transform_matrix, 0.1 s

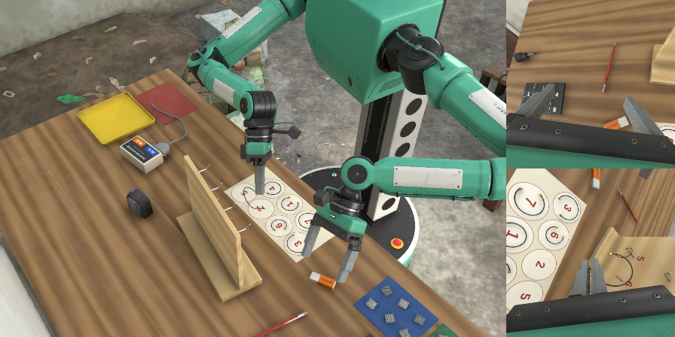R 519 232 137, 29 53 -80, 52 62 60, 4. L 514 503 158, 57 34 -75, 8 -93 -36, 110. Camera 923 981 1081, -32 -62 -71, -88 48 -2
right matrix: -0.807 0.516 0.287 0.519 0.582 0.616 0.530 0.232 0.097 0.596 -0.798 0.137; gripper: 0.004
left matrix: 0.818 0.081 0.570 0.514 -0.144 -0.930 0.339 0.503 0.558 -0.359 -0.748 0.158; gripper: 0.110

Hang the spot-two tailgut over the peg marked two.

right matrix: -0.811 0.371 0.453 0.537 0.575 0.648 0.500 0.256 -0.108 0.666 -0.738 0.156; gripper: 0.005
left matrix: 0.817 0.082 0.571 0.514 -0.144 -0.930 0.339 0.503 0.559 -0.359 -0.747 0.157
